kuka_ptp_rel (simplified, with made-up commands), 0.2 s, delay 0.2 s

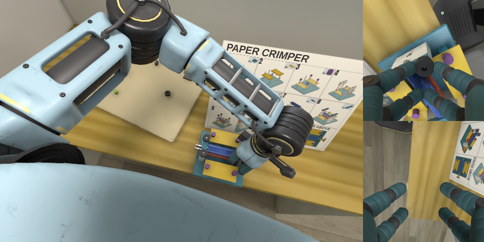R joints 101 91 -76 130 106 -109 28, 323 -343 305, 0 0 -100, 97 24 0, 40, tips 19 -28 131, 19 28 131, -19 28 131, -19 -28 132. L joints 93 -8 -108 99 -91 75 -99, 297 -99 98, 4 6 -100, -90 43 -1, 17, tips 19 17 131, 19 -16 130, -19 -6 127, -19 7 127. Torso joints 762. Base. Head 19 63. Camera 113 18 601, 43 15 -89, 33 -94 0

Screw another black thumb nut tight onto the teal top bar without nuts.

R: GRIP(39.6)
L: GRIP(2.1)
L: SET_thumb({thumb_x 0.2, thumb_y -1.2, thumb_z -0.2})
L: SET_index({index_x 0.0, index_y 1.5, index_z -0.9})
L: SET_middle({middle_x 0.0, middle_y 1.7, middle_z -0.5})
L: SET_ring({ring_x 0.0, ring_y -1.6, ring_z -0.6})
